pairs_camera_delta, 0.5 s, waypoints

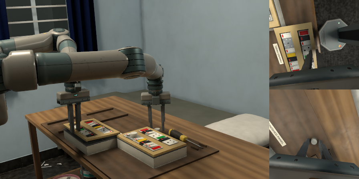R 103 176 1466, 6 97 23, 100 -5 -6, 42. L -252 168 1357, 2 98 19, -84 12 -53, 16. Base. Camera 544, -6 -97 -23

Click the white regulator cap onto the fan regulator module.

R: position x=+1 y=+2 z=+0 rotation rx=+0.0 ry=+0.0 rz=-0.1 grip=-23 | L: position x=+1 y=+5 z=+1 rotation rx=+0.1 ry=+0.0 rz=-0.1 grip=-7 | base forward=+0 left=+0 turn_left=+0.0
